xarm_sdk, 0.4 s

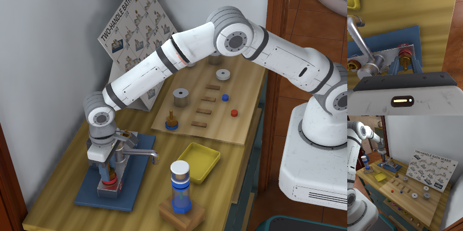R 618 337 88, 0 0 -100, 4 100 0, 32. Camera 106 1329 1230, 23 -72 -65, -96 -28 -3
arm.set_servo_cartesian([617.6, 336.6, 88.3, 179.9, 0.1, 177.7])
arm.set_gripper_position(245)

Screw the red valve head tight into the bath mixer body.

arm.set_servo_cartesian([617.5, 335.7, 86.9, 179.9, 0.1, 127.6])
arm.set_gripper_position(155)
